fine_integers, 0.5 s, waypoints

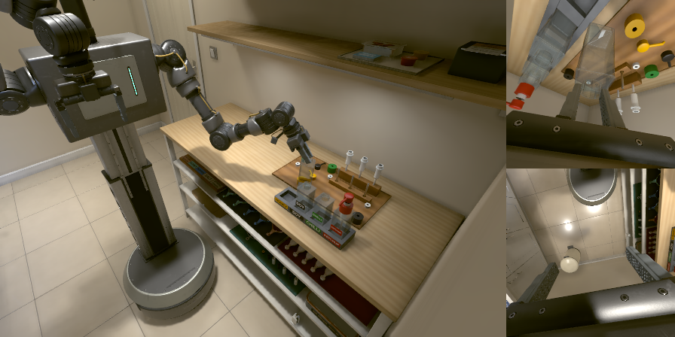R 373 -103 510, 0 0 -100, 0 100 0, 110. L 593 517 213, 48 26 -84, -48 87 -1, 31. Base. Camera 1085 -205 819, -60 52 -61, 67 74 -2
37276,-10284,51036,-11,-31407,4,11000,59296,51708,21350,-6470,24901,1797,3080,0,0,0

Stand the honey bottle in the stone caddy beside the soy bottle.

37298,-10306,51023,-11,-31411,-4,11000,56324,45783,21046,-1047,24993,-166,2375,5,0,4
